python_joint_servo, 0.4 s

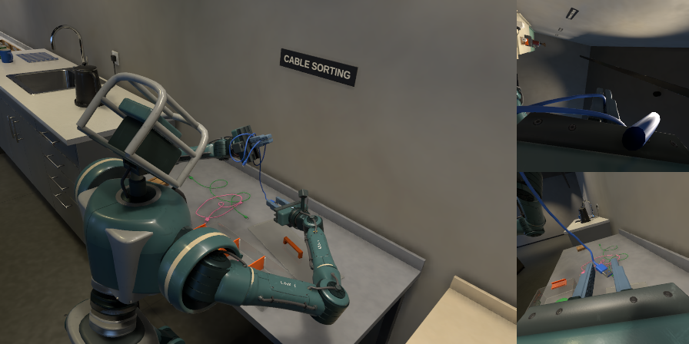R joints 63 35 -72 87 -36 32 -78, 543 20 188, 19 97 -12, 98 -19 1, 30. L joints 72 42 -62 107 22 24 -21, 458 0 459, 8 -87 48, -5 48 88, 2. Torso joints 358. Base. Camera -323 -706 917, 64 60 -48, 71 -70 7
right.servo_j([1.095, 0.614, -1.249, 1.512, -0.622, 0.558, -1.370])
right.gripper.move(0.030)
left.servo_j([1.256, 0.725, -1.090, 1.870, 0.379, 0.418, -0.366])
left.gripper.move(0.002)
torso.move(0.358)
base.move(0.000, 0.000, 0.000)

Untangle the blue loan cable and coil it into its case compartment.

right.servo_j([1.073, 0.689, -1.218, 1.554, -0.606, 0.596, -1.379])
left.servo_j([1.257, 0.725, -1.090, 1.870, 0.379, 0.417, -0.366])
left.gripper.move(0.001)
